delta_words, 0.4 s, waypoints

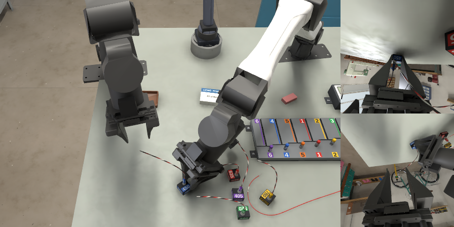R -70 533 358, 15 88 -45, 98 -7 20, 42. L 44 677 323, -57 72 -40, 57 0 -82, 24. Camera 692, 0 79 61, 100 1 0

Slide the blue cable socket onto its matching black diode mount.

R left 4 down 3 ccw 4 tipleft 4 L left 3 up 1 near 3 tipnear 1 tipleft 1 open 18
